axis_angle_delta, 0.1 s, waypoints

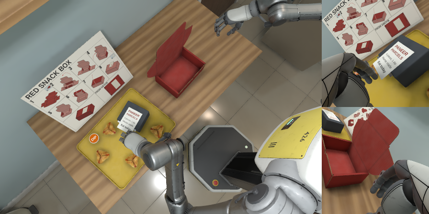R 565 -284 172, 10 10 -99, 70 70 14, 38, tips 14 24 134, 25 77 135, 6 78 135, -12 79 131. L 486 379 120, -2 5 -100, -97 -23 1, 77, tips 11 -4 134, 25 -98 136, 7 -98 135, -12 -98 131. Base. Camera 375 346 939, 18 -18 -97, -71 -71 0

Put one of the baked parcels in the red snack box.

right position: 0.0 0.0 0.0; gripper: 3.8; thumb: 0.0 0.0 0.0; index: 0.0 0.0 0.0; middle: 0.0 0.0 0.0; ring: 0.0 0.0 0.0
left position: -1.4 3.9 0.0; rotation: 0.04 0.02 1.00 13.5; gripper: 7.8; thumb: 0.0 0.0 0.0; index: 0.0 0.0 0.0; middle: 0.0 0.1 0.0; ring: 0.0 0.1 0.0
base: 0.0 0.0 0.0
